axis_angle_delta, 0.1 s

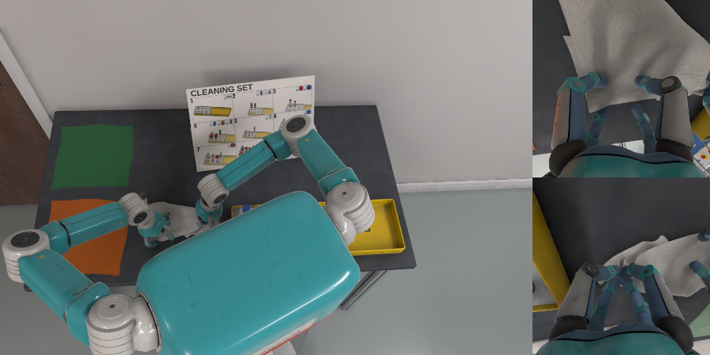R 334 -36 833, 5 12 -99, 93 36 9, 0, tips 0 -9 120, 5 0 118, 0 4 117, -7 0 119. L 365 106 818, -5 -23 -97, 55 -82 17, 52, tips 0 34 123, 32 0 122, 0 -32 122, -31 0 122. Base. Camera -212 164 2167, 39 -29 -87, -48 -87 8

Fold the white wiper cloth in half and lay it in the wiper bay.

right position: 0.0 0.0 0.0; thumb: 0.0 2.6 -2.1; index: -3.2 0.0 -3.3; middle: 0.0 -2.9 -3.0; ring: 3.4 0.0 -3.5
left position: -0.3 0.1 -0.2; rotation: -0.40 0.92 -0.01 0.4; gripper: 1.2; thumb: 0.0 -1.8 -0.6; index: -2.5 0.0 -0.9; middle: 0.0 2.4 -0.9; ring: 2.4 0.0 -1.0
base: 0.0 0.0 0.0
